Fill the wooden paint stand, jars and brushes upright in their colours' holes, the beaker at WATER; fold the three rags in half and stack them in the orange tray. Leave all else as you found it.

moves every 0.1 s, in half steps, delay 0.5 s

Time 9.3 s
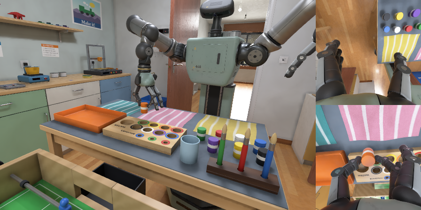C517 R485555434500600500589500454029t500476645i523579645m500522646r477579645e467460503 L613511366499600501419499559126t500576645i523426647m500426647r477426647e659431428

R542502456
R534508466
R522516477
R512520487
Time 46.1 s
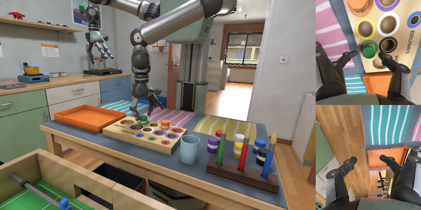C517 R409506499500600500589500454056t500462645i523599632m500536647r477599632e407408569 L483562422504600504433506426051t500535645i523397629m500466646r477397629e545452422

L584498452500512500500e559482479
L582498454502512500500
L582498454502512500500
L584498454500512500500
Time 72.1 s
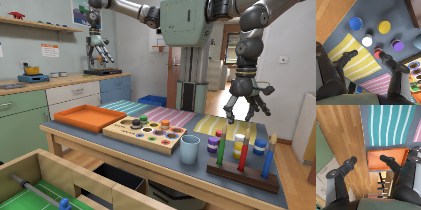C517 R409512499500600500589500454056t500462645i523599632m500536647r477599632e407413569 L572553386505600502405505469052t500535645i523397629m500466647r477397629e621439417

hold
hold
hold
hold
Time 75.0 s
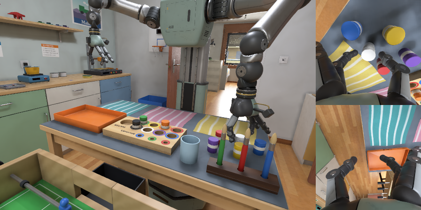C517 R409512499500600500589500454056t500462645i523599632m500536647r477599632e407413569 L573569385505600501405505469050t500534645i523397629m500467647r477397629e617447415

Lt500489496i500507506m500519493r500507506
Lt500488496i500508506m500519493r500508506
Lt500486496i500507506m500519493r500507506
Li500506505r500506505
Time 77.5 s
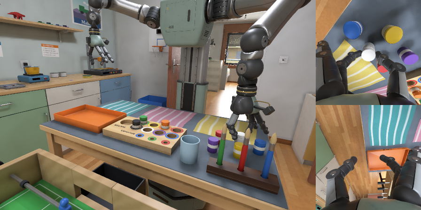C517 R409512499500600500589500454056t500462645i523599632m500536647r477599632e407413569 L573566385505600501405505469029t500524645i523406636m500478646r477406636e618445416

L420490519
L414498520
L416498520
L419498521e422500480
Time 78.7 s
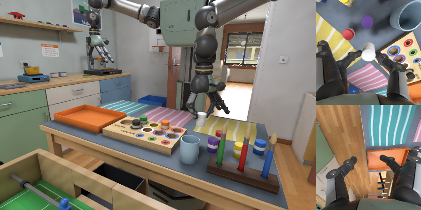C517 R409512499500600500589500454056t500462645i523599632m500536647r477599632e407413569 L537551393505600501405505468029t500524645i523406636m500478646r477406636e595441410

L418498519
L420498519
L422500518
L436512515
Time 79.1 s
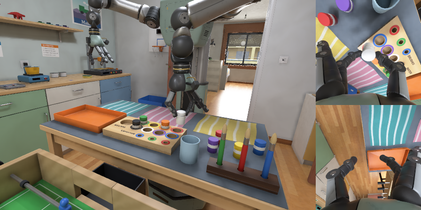C517 R409512499500600500589500454056t500462645i523599632m500536647r477599632e407413569 L518551397505600502405505469029t500524645i523406636m500478646r477406636e578443410

L451526512
L475536507
L494536501
L504528499
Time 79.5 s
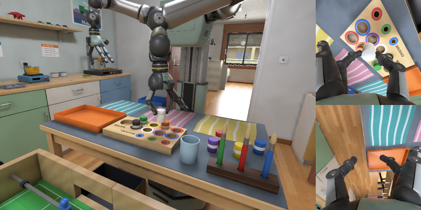C517 R409512499500600500589500454056t500462645i523599632m500536647r477599632e407413569 L500551402505600502405505469029t500524645i523406636m500478646r477406636e561445413

L504516499
hold
hold
L502498502
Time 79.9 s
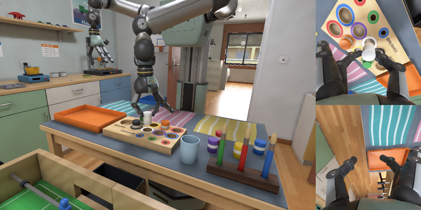C517 R409512499500600500589500454056t500462645i523599632m500536647r477599632e407413569 L489556404505600502405506469029t500524645i523406636m500478646r477406636e549449418

hold
hold
hold
L506498501
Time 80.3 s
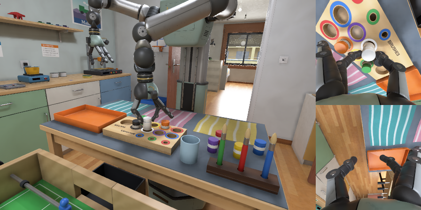C517 R409512499500600500589500454056t500462645i523599632m500536647r477599632e407413569 L489561404505600502405505469029t500524645i523406636m500478646r477406636e548452419

hold
hold
hold
hold
L502500502
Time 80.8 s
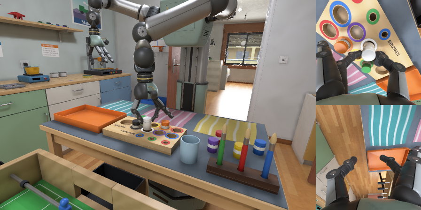C517 R409512499500600500589500454056t500462645i523599632m500536647r477599632e407413569 L489561404505600502405505469029t500524645i523406636m500478646r477406636e548452419

L502504500
L504506499
L504506501
L502506502
L502504502
L502502502
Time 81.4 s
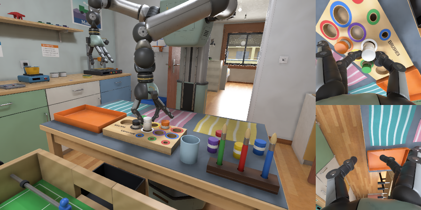C517 R409512499500600500589500454056t500462645i523599632m500536647r477599632e407413569 L489561404505600502405505469029t500524645i523406636m500478646r477406636e549452418

hold
hold
hold
L504500501
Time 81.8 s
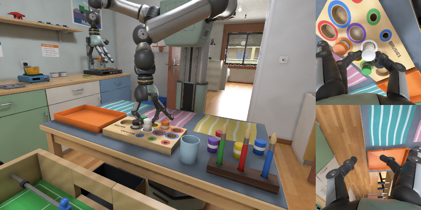C517 R409512499500600500589500454056t500462645i523599632m500536647r477599632e407413569 L489563404505600502405505469029t500524645i523406636m500478646r477406636e548453419

L504502501
L502504500
L502508500
L502510502
L505508503
L502504502
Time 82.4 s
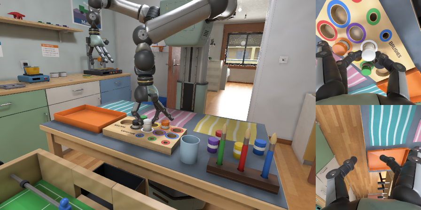C517 R409512499500600500589500454056t500462645i523599632m500536647r477599632e407413569 L489563404505600502405505469029t500524645i523406636m500478646r477406636e548454419

L502502502
L502500502
hold
hold
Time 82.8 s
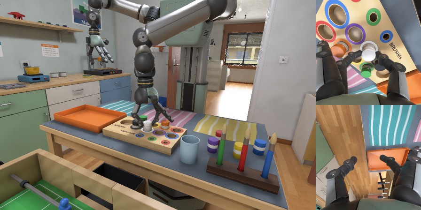C517 R409512499500600500589500454056t500462645i523599632m500536647r477599632e407413569 L489565404505600502405505469029t500524645i523406636m500478646r477406636e547455420

Lt500508500i500497498m500495500r500497498
Lm500496500
hold
Lt500505500i500497498m500495500r500497498
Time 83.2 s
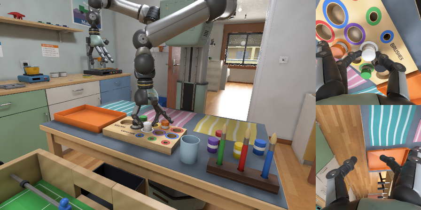C517 R409512499500600500589500454056t500462645i523599632m500536647r477599632e407413569 L489566404505600502405505469029t500524645i523406636m500478646r477406636e547456420

Lt500501500i500497498m500497500r500497498
Lt500498500i500497498r500497498
Li500497498r500497498
Li500497498r500497498
Li500497498r500497498
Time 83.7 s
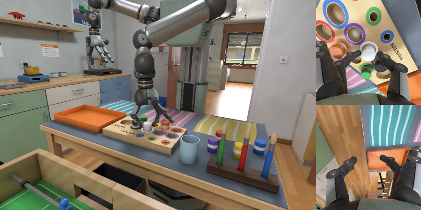C517 R409512499500600500589500454056t500462645i523599632m500536647r477599632e407413569 L489566404505600502405505469038t500531645i523403634m500475646r477403635e547456420

Li500497498r500497498
Li500497498r500497498
hold
Lt500502500i500500499m500497500r500500499
L504492501t500506500i500500501m500494500r500500501
L504484501
L502472500
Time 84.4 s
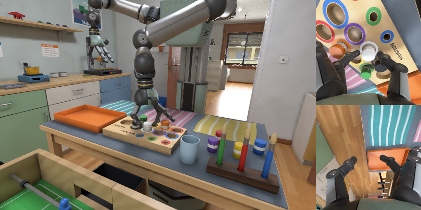C517 R409512499500600500589500454056t500462645i523599632m500536647r477599632e407413569 L489566404505600502405505469040t500530645i523398630m500472646r477398630e547456420

L506462499
L520454498
L537454492
L560470485e552472477
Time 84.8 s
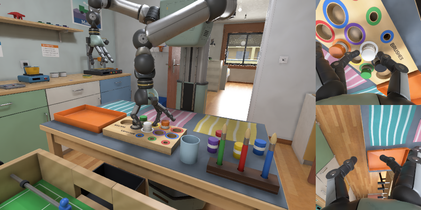C517 R409512499500600500589500454056t500462645i523599632m500536647r477599632e407413569 L489566404505600502405505469044t500531645i523398629m500470646r477398629e547455420

L579490479
L589498477
L591500477
L589500477
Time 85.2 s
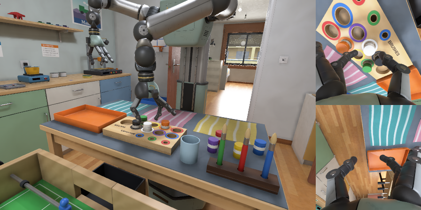C517 R409512499500600500589500454056t500462645i523599632m500536647r477599632e407413569 L490559404505600501405505469051t500535645i523398629m500467646r477398629e551451417

L589498477
L587498478
L589498477
L591500477
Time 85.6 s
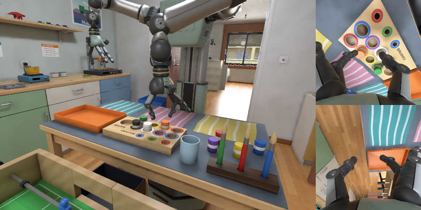C517 R409512499500600500589500454056t500462645i523599632m500536647r477599632e407413569 L505555399505600501405505469052t500535645i523398629m500467646r477398629e566446412

L590498479
L590498479e562492505
L589498477e559490508
L587498478e557494510
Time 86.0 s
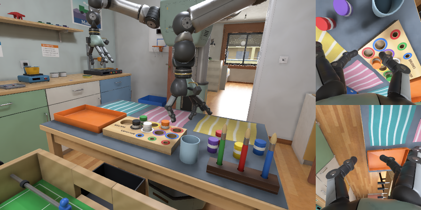C517 R409512499500600500589500454056t500462645i523599632m500536647r477599632e407413569 L524555394505600501405505469052t500535645i523398629m500467646r477398629e583445409

L588500480e553494511
L590500479
L587498478
L587498478
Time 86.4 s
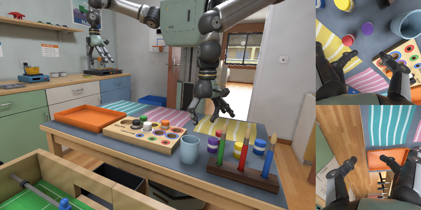C517 R409512499500600500589500454056t500462645i523599632m500536647r477599632e407414569 L543555389505600501405505469052t500535645i523398629m500467646r477398629e599443410

L586500480
L578502482
L564506485
L547516488
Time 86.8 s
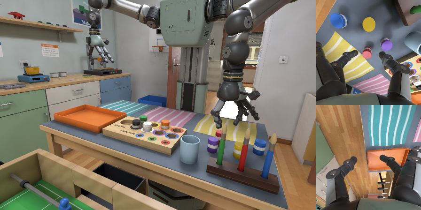C517 R409512499500600500589500454056t500462645i523599632m500536647r477599632e407413569 L562555383505600501405505469052t500535645i523398629m500467646r477398629e612441413

L525526495
L512524500
L502516502
L500508502
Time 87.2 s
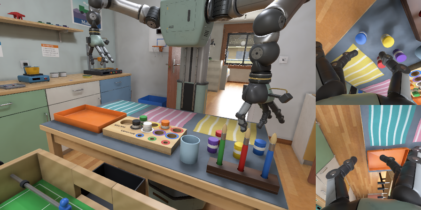C517 R409512499500600500589500454056t500462645i523599632m500536647r477599632e407413569 L580555378504600501405505469052t500535645i523398629m500466646r477398629e623441418

hold
hold
hold
hold
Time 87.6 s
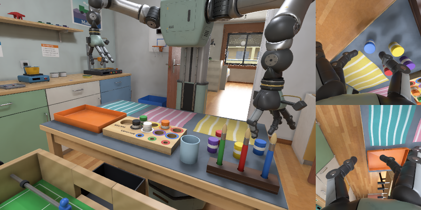C517 R409512499500600500589500454056t500462645i523599632m500536647r477599632e407413569 L587560376505600502405505469052t500535645i523398629m500466646r477398629e625443419

L498498502
L496496503
hold
L498498502
hold
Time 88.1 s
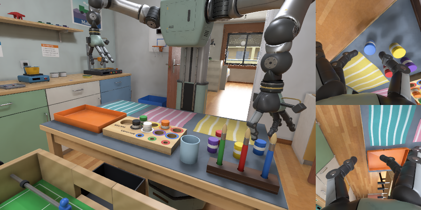C517 R409512499500600500589500454056t500462645i523599632m500536647r477599632e407413569 L587561376505600501405505469052t500535645i523398629m500466646r477398629e624444418

hold
L500500502
L500504502
L501508504
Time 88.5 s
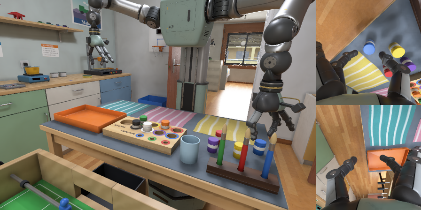C517 R409512499500600500589500454056t500462645i523599632m500536647r477599632e407413569 L586561376505600501405505469052t500535645i523398629m500466646r477398629e624444418

L499512504
L498516502
L500518502
L502518502
L501516504
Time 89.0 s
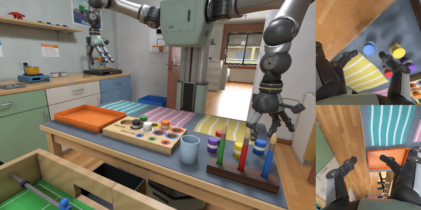C517 R409512499500600500589500454056t500462645i523599632m500536647r477599632e407413569 L586562376505600501405505469052t500535645i523398629m500466646r477398629e624444418

L498510502
L500506502
hold
hold
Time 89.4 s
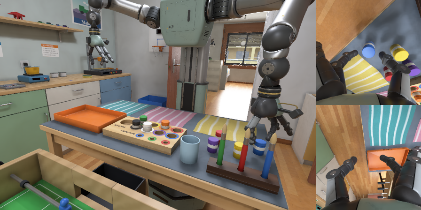C517 R409512499500600500589500454056t500462645i523599632m500536647r477599632e407413569 L586566376505600501405505469052t500535645i523398629m500466646r477398629e622445418

hold
Lt500497500m500503500
Lt500493500m500507500
Lt500490500m500510500
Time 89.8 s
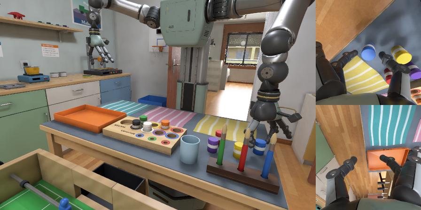C517 R409512499500600500589500454056t500462645i523599632m500536647r477599632e407413569 L586569376505600501405505469052t500535645i523398629m500466646r477398629e621447417

Lt500488500m500511500
Lt500495500m500504500
Lt500496499i500501501m500506499r500501501
Lt500493498i500504504m500512496r500504504
Lt500488496i500506505m500519493r500506505
Li500506505r500506505
Lt500487496i500506505m500518494r500506505
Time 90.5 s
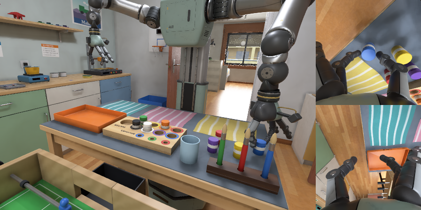C517 R409512499500600500589500454056t500462645i523599632m500536647r477599632e407413569 L586569376505600501405505469034t500527645i523398629m500476646r477398629e621447417

Li500506505r500506505
Li500507505r500507505
hold
L500494502
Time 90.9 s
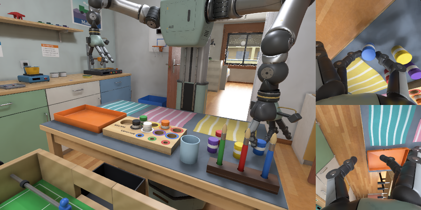C517 R409512499500600500589500454056t500462645i523599632m500536647r477599632e407413569 L586569376505600501405505469029t500525645i523401632m500478646r477401632e621447417

L500488502i500503502r500503502
L500478502i500504502r500504502
L501468504
L499456504
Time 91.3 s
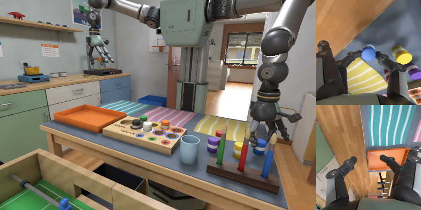C517 R409512499500600500589500454056t500462645i523599632m500536647r477599632e407413569 L586569376505600501405505469029t500524644i523408638m500478646r477408638e621447417

L498444502i500504502r500504502e511472504
L487440505
L467446509i500504502r500504502
L444462514
